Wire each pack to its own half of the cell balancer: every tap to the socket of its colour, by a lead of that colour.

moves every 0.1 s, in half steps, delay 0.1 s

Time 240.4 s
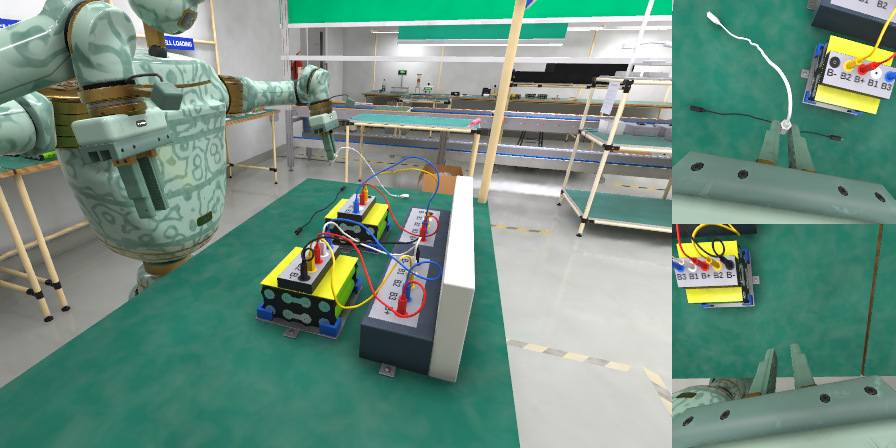C524 R433547364515599498487500401020e366521334 L494563510528596491467501406012e463522587

L517486396484500463500
L518488395484502463500
L520492394487502464500
L525500394488500468500
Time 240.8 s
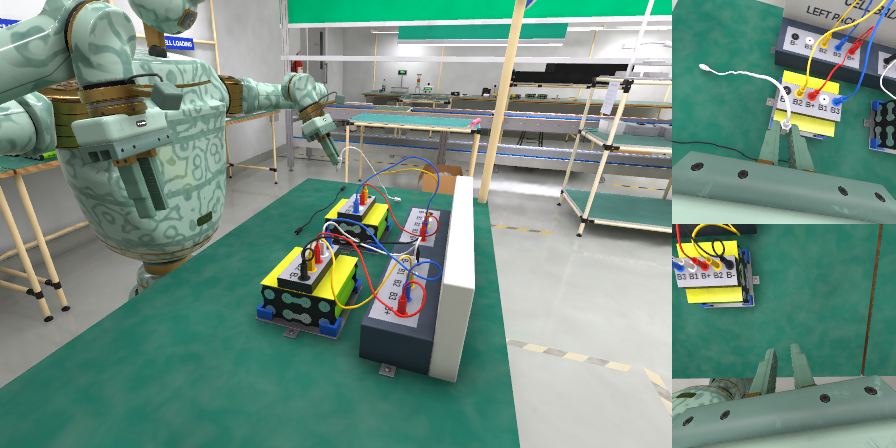C524 R433547364515599498487500401020e366521334 L498561488552583482467501406012e477525571

L531512397489500475500
L534526413492500481500
L534536435494500487500e514536443
L530540458
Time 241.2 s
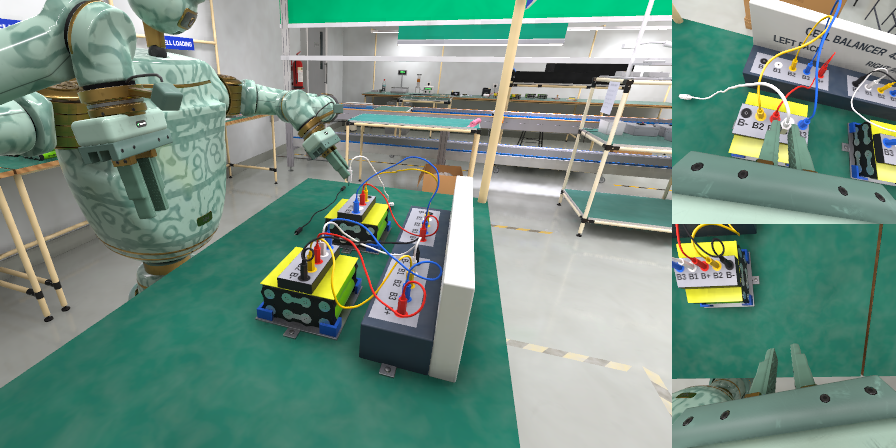C524 R433547364515599498487500401020e366521334 L505565468565572478468500405012e486532551

L525540476
L519532489
L512522495
L506510498
